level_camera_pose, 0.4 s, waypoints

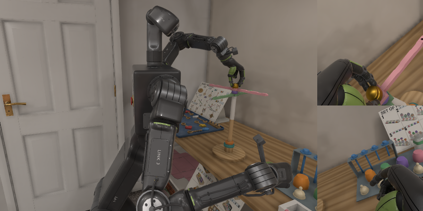R 390 413 661, 7 49 87, 100 -4 -6, 47, tips 15 4 125, 16 89 126, 6 43 74, -10 40 66, -21 39 60. L 395 183 1078, 0 100 1, -95 0 -31, 22, tips 16 -30 124, 24 -68 125, 6 -67 124, -10 -40 58, -21 -39 53. Base. Camera 1383, 0 27 96, 100 0 0
R598603415507549587600496494047t500500500i500500500m500500500r500500500l500500500 L599546519500600501405500469022t500500500i500500500m500500500r500500500l500500500 B500500500

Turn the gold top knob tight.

Rr500500499 L599546520500600500407500537007t503467485i497519494m499517493r499498498l500499499
